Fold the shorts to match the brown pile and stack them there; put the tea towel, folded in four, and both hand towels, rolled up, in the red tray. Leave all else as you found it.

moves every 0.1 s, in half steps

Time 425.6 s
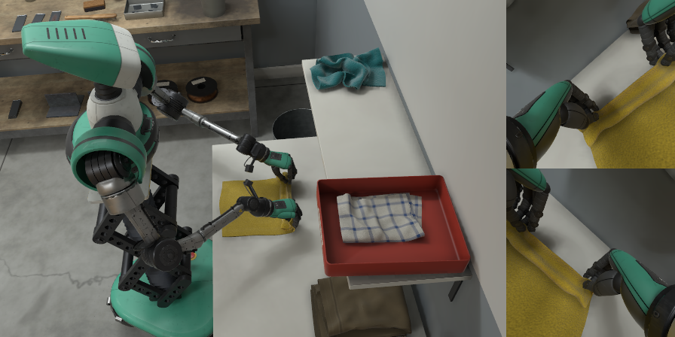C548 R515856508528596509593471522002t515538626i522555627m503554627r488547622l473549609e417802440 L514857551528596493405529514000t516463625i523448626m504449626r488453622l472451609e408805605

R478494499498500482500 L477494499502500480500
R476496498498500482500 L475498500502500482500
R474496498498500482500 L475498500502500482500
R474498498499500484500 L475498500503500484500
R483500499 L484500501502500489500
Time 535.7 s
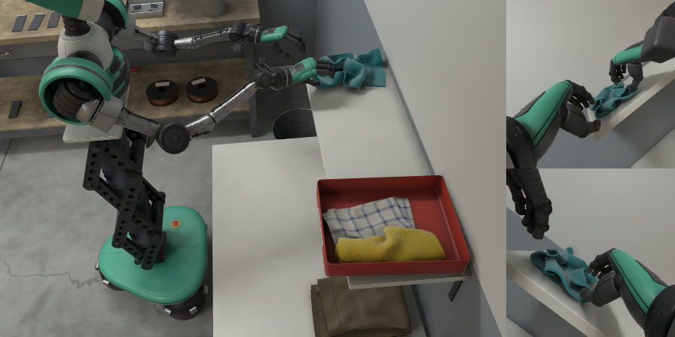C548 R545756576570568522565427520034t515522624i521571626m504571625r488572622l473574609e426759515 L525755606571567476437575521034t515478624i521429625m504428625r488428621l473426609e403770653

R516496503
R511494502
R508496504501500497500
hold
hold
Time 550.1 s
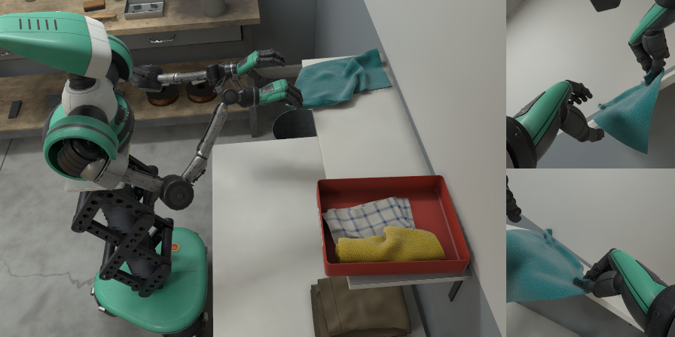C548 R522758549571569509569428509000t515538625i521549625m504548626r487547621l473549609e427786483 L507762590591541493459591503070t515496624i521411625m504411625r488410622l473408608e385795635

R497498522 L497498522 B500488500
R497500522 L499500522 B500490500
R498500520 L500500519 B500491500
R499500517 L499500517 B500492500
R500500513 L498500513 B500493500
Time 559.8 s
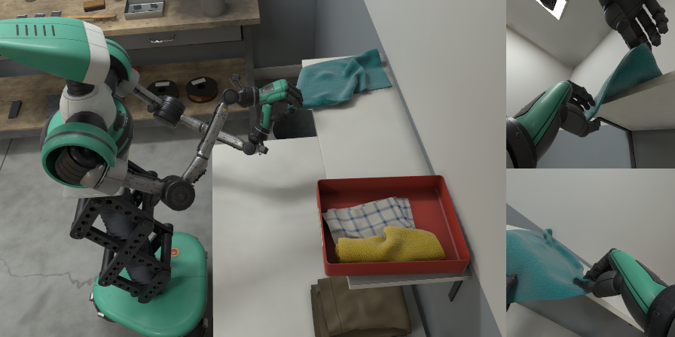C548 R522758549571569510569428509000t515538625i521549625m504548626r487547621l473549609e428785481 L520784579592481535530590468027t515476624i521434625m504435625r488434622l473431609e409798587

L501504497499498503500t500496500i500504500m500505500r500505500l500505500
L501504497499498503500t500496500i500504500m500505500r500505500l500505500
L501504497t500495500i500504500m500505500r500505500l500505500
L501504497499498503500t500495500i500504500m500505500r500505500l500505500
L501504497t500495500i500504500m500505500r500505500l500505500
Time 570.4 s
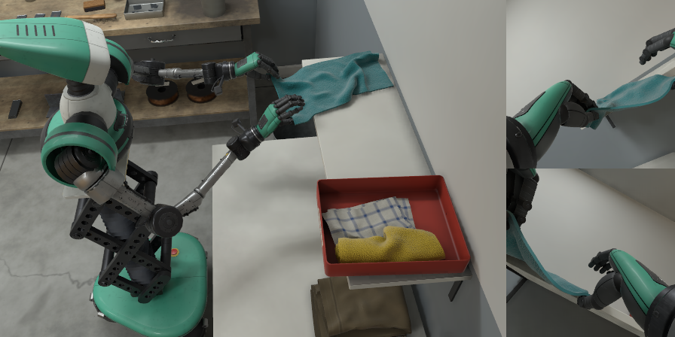C548 R521762544593513533512401504066t515506625i521587625m504588625r488588621l473586610e419794463 L505761585585553500447585501000t517462626i523449626m503452626r488453622l472451609e389788634

hold
hold
R499502498
hold
R500500500501500502500
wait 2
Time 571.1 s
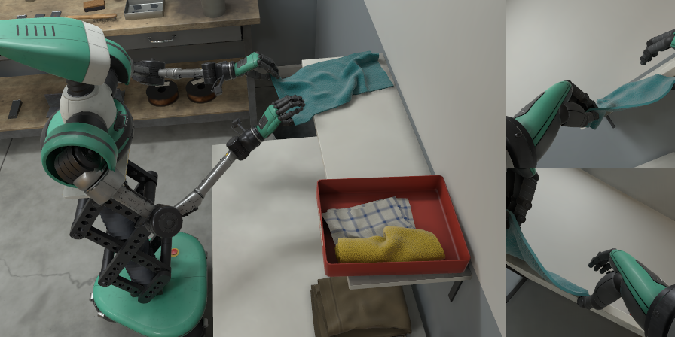C548 R521763543593514533513401504066t515506625i521587625m504588625r488588621l473586610e418794463 L505761585585553500447585501000t517462626i523449626m503452626r488453622l472451609e389788634

R498500501t500505500i500494500m500495500r500495500l499500499
R498502501l499500499
R500504500498500501500m500495500r500495500l499500499
R500504500499500503500t500504500i500495500m500495500r500495500l499502499
R499502498499500503500t500504500i500495500m500495500r500495500l499503498
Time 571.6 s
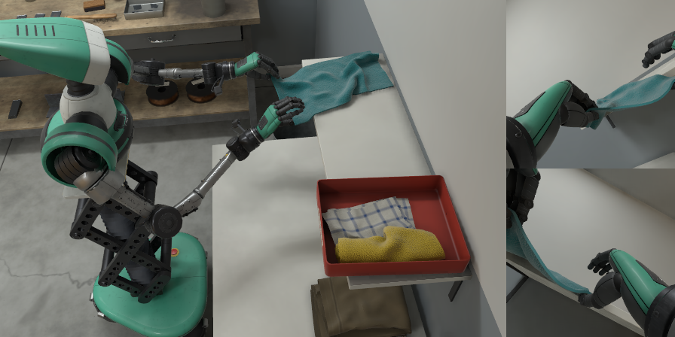C548 R521764543593515533514401505054t515512625i521580625m504581625r488581621l473582611e418794462 L505761585585553500447585501000t517462626i523449626m503452626r488453622l472451609e389788634

R500502500499500503500t500504500i500495500m500495500r500495500l499503498
R500502500499500503500t500504500i500495500m500495500r500495500l499508498
R500504500499500503500t500504500i500495500m500495500r500495500
R499504498499500503500t500504500i500495500m500495500r500495500
R499504498499500504500t500504500i500495500m500495500r500495500
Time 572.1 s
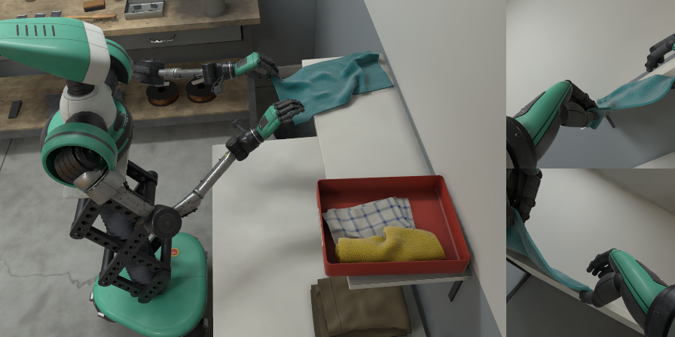C548 R521765543593518533517402506040t515517625i521572625m504573625r488573621l472590609e418795462 L505761585585553500447585501000t517462626i523449626m503452626r488453622l472451609e389788634

R500502500t500505500i500496500m500495500r500495500
R500502500499500503500t500505500i500496500m500495500r500495500
R500504500499500503500t500505500i500496500m500495500r500495500
R500504500499500503500t500505500i500496500m500495500r500495500
R498504501499500503500t500505500i500495500m500495500r500495500
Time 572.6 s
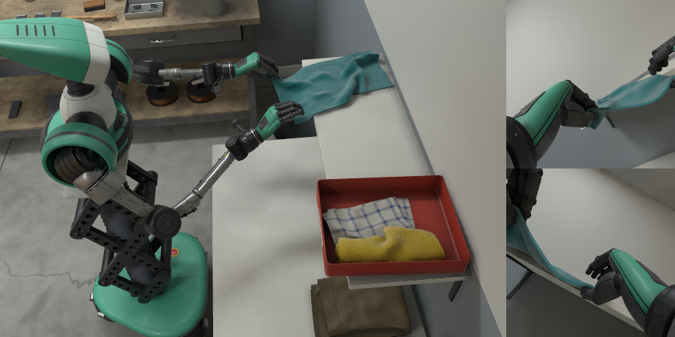C548 R521766543592520533519402507026t515524625i521565625m504565625r488565621l472590609e417795462 L505761585585553500447585501000t517462626i523449626m503452626r488453622l472451609e389788634

R498502501499500503500t500505500i500495500m500495500r500495500
R499502498499500504500t500505500i500495500m500495500r500495500
R499502498t500505500i500495500m500495500r500495500
R498504501499500503500t500505500i500495500m500495500r500495500
R498504501499500503500t500505500i500495500m500495500r500495500
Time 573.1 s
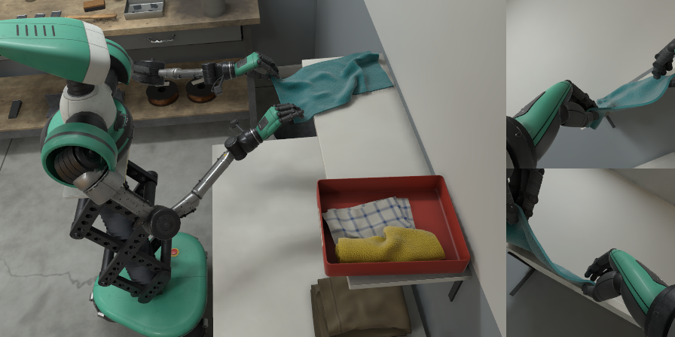C548 R521767543592524533522403508011t516532625i521558625m504558625r488558622l472590609e417795462 L505761585585553500447585501000t517462626i523449626m503452626r488453622l472451609e389788634

R498502501499500503500t500505500i500495500m500495500r500495500
R499502498499502503500t499505500i500495500m500495500r500495500
R499502498499500503500t499505500i500495500m500495500r500495500
R500502500499500504500t500505500i500494500m500494500r500495500
Rt500506499i500493498m500494499r500495500
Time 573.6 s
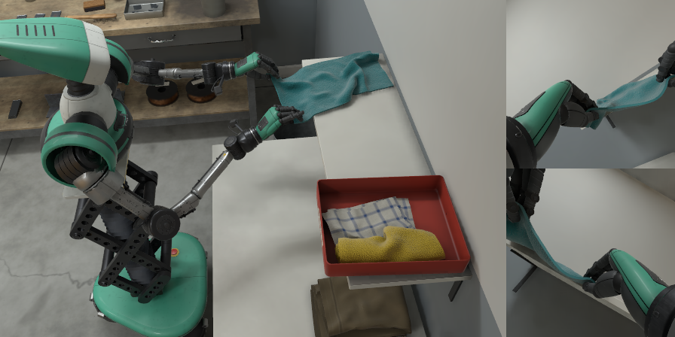C548 R521768543591527532525404509002t515535626i521553626m504551626r488550622l472590609e416796462 L505761585585553500447585501000t517462626i523449626m503452626r488453622l472451609e389788634

R500498500499500503500t500508499m500495499r500496500
Rt500511497m501497498
Rt501519494i499492497m501495497
Rt502525491i498488495m501493496
Rt502526491
hold
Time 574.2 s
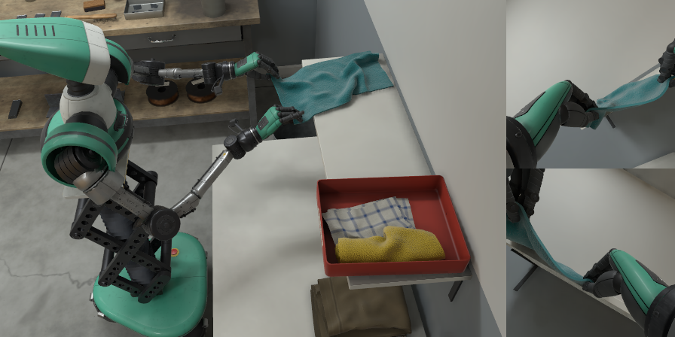C548 R521768543591528532526404509000t514535626i521551626m504549626r488547622l472590609e417795462 L505761585585553500447585501000t517462626i523449626m503452626r488453622l472451609e389788634

hold
hold
R499492498499498504500
R497482497497496510500 L500496500500498500500
R496470493493494517500 L500492500500496500500
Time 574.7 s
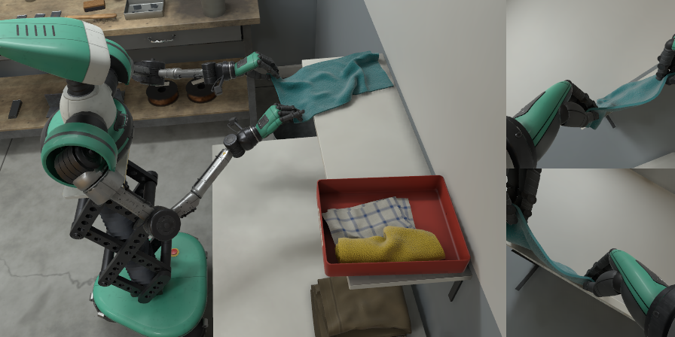C548 R521767543590530533528404510000t514536626i520553626m504549626r488547622l472590609e417794460 L505761585585553500447585501000t517462626i523449626m503452626r488453622l472451609e389788634

R493464492491492522500 L499488498500494500500e510496499
R489460491491490524500 L499484498500494500500
R486458490491490524500 L499480498501496502500
R484456491491494522500 L499476498499498504500
R482454491493498522500 L500470500499502509500
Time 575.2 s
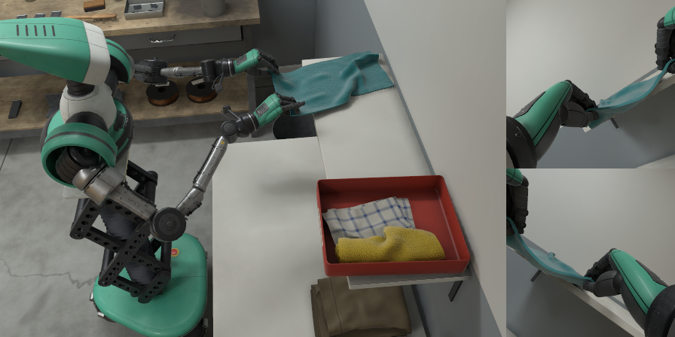C548 R518757541579549536544413520000t514536626i520553626m504549626r488547622l472590609e426779448 L505758585584554503446584498000t517462626i523449626m503452626r488453622l472451609e393787634

R478452493494504521500e527442480 L496462499500506513500
R475450494494508519500 L490452497499508517500
R470450493492510520500 L485446494500510519500
R470448491491510518500 L483442493500512519500
R469448489493510517500 L483444493500510519500
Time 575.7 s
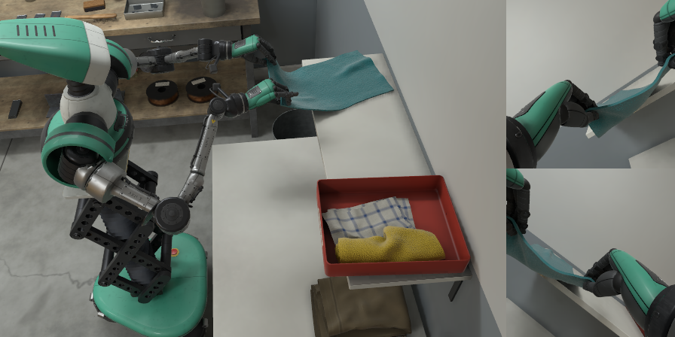C548 R510744538570566527562425523000t514536626i520552626m504549626r488547622l472590609e433766446 L503745584575566497434575502000t517462626i523449626m503453626r488453622l472451609e400776638

R471448489496510518500 L484446491500510519500
R473450488496508518500 L485450488502510518500
R473450488493506517500e518452511 L485452488502508518500e533454497
R473450488493506517500e516450511 L483452487502506518500
R474452486496508518500 L482452485502506518500
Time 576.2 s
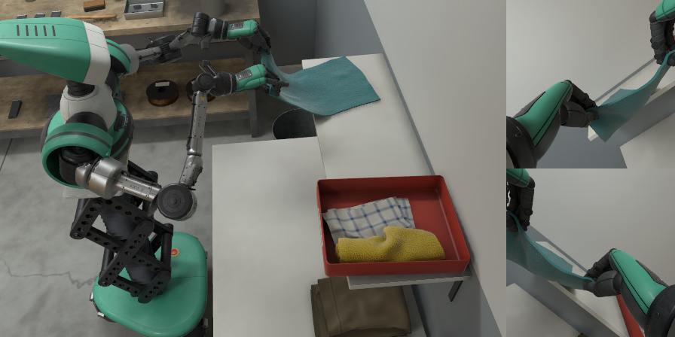C548 R502732535560578518574437522000t514536626i520552626m504549626r488547622l472590609e437755449 L498732581562578494422562508000t517462626i523449626m503453626r488453622l472451609e408764638

R477462489496506514500 L485462486501506515500
R484474491497504510500 L488474489501506510500
R492486496 L494484496
R497494499499500503500
hold
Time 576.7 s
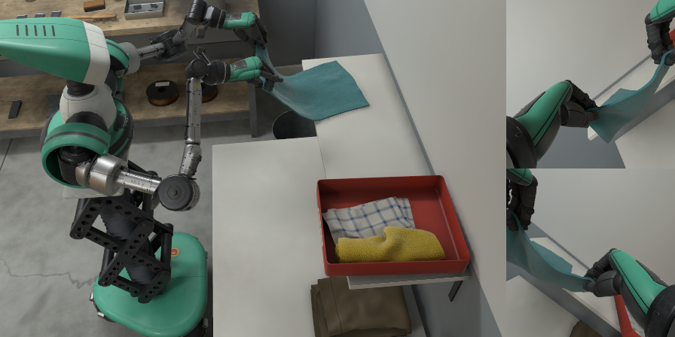C548 R498726533554583515580444521000t514536626i520552626m504549626r488547622l472590609e439750452 L495726579556583492418556512000t517462626i523449626m504453626r488453622l472451609e413759635

hold
L499500498
B499500500
B491498500
B477496500
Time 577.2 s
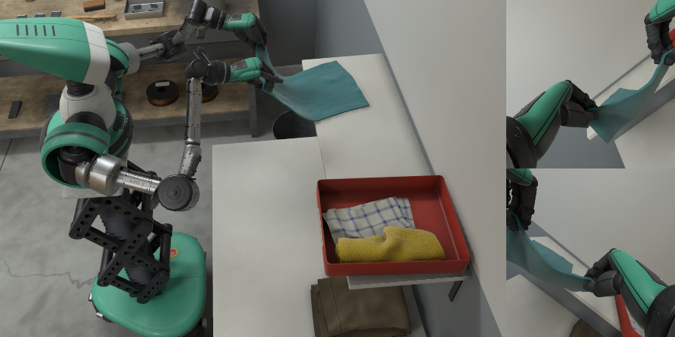C548 R498727533554583514580444522000t514536626i520552626m504549626r488547622l472590609e438750451 L495727578555583492418556512000t517462626i523449626m504453626r488453622l472451609e412759635

B463494500
B453493500
B445491500
B442491500
B445491500
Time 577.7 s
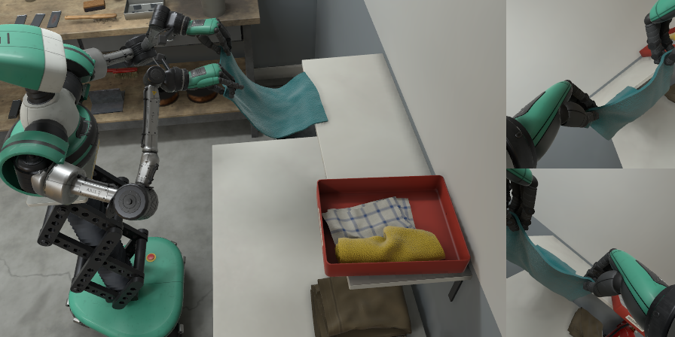C548 R468725526554583515580444522000t514536626i520552626m504549626r488547622l472590609e412750446 L465726572556583492418556512000t517462626i523449626m504453626r488453622l472451609e387759629

B452492500
B462494500
B475496500
R510502503
hold
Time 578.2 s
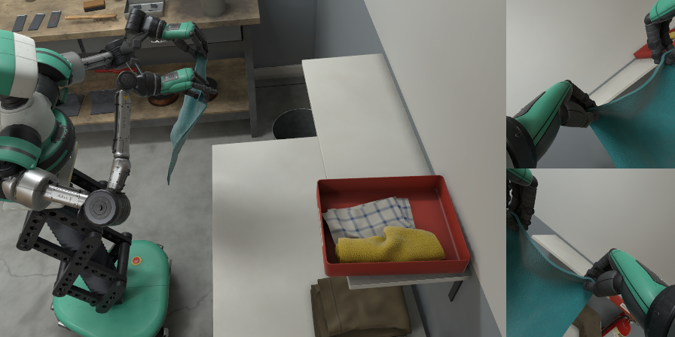C548 R453725523555582515580443522000t514536626i520552626m504549626r488547622l472590609e395750442 L450726568556582492418557512000t517462626i523449626m504453626r488453622l472451609e370759626

hold
hold
hold
L489494498500500500500
hold
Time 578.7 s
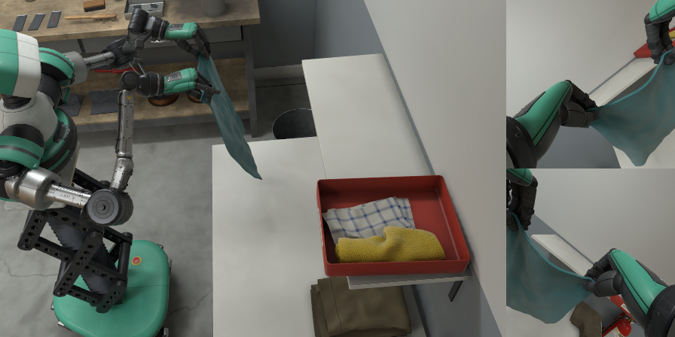C548 R454726523554583514580444522000t514536626i520552626m504549626r488547622l472590609e396750442 L451726568555583492418556512000t517462626i523449626m504453626r488453622l472451609e370759626

hold
hold
hold
hold
hold
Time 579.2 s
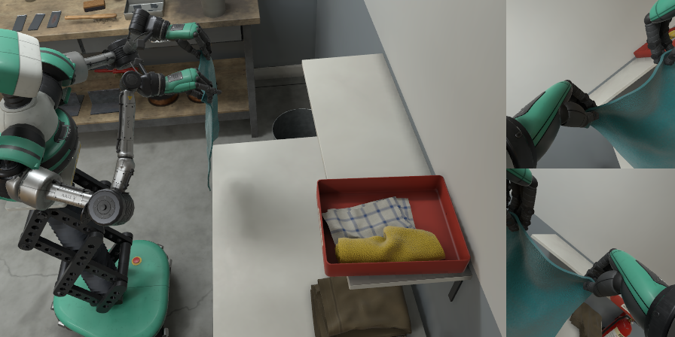C548 R455726523554583514580444522000t514536626i520552626m504549626r488547622l472590609e396750442 L452727569555583492418556512000t517462626i523449626m504453626r488453622l472451609e370759626

hold
hold
hold
hold
hold
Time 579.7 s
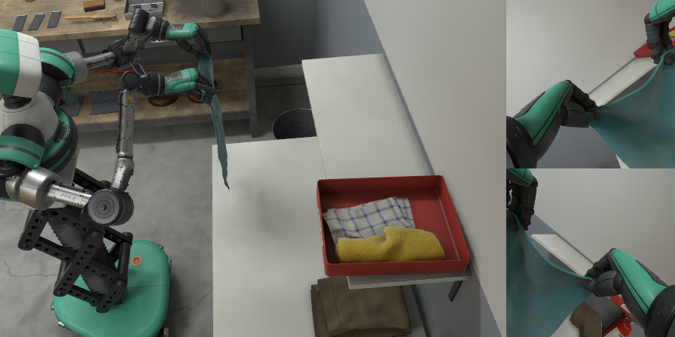C548 R455726523554583514580444522000t514536626i520552626m504549626r488547622l472590609e396750442 L452726569555583492418556512000t517462626i523449626m504453626r488453622l472451609e370759626

hold
hold
hold
hold
hold
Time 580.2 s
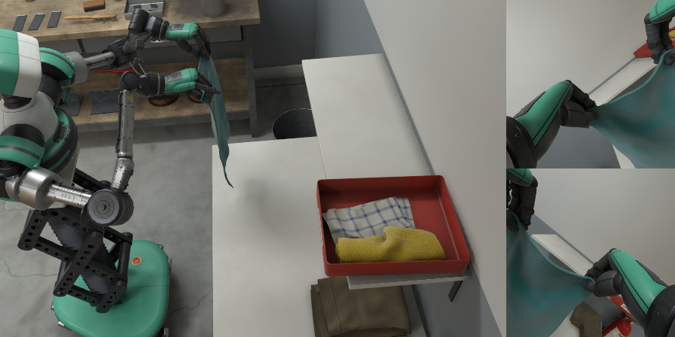C548 R455726523554583514580444522000t514536626i520552626m504549626r488547622l472590609e396750442 L452726569555583492418556512000t517462626i523449626m504453626r488453622l472451609e370759626

hold
hold
hold
hold
hold
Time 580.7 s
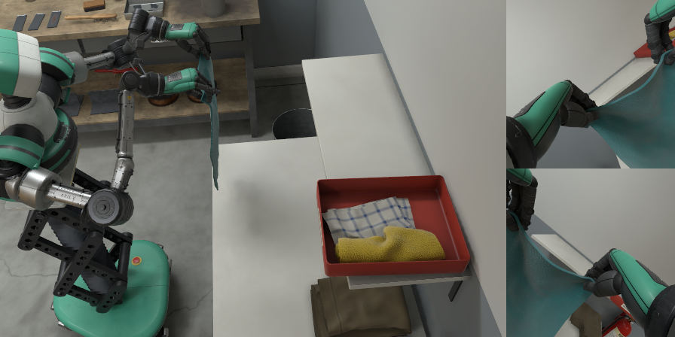C548 R455726523554583514580444522000t514536626i520552626m504549626r488547622l472590609e396750442 L452726569555583492418556512000t517462626i523449626m504453626r488453622l472451609e370759626

hold
hold
hold
hold
hold
